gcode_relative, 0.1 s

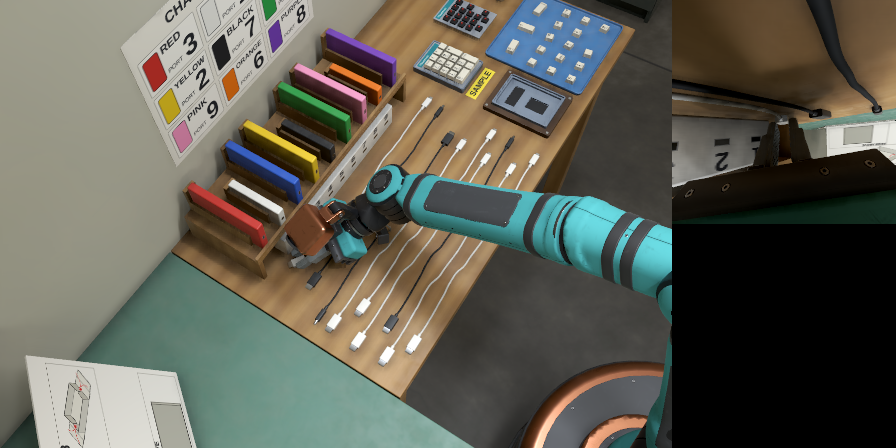R 804 40 19, 55 62 -56, -79 61 -10, 15. Camera 380 472 1199, 30 -39 -87, -86 -51 -6

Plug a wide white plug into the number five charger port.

G91 G1 X-12.1 Y-0.1 Z13.1 A0.0 B0.0 C0.0 S0.4
